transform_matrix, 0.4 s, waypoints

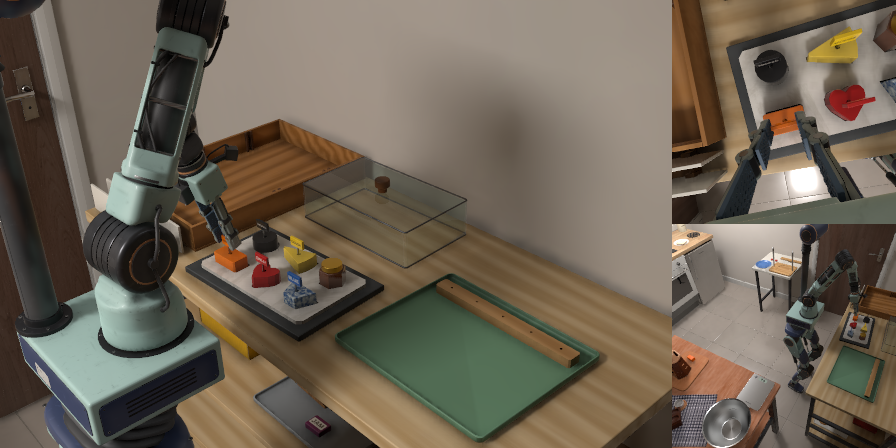R 349 268 92, 29 1 -96, 6 -100 1, 35. Base. Camera -410 -1037 947, 55 68 -49, 76 -65 -5
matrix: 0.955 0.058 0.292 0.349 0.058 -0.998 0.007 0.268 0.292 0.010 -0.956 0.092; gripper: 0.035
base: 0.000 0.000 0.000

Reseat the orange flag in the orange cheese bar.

matrix: 0.955 0.057 0.290 0.349 0.056 -0.998 0.011 0.268 0.291 0.006 -0.957 0.090; gripper: 0.030
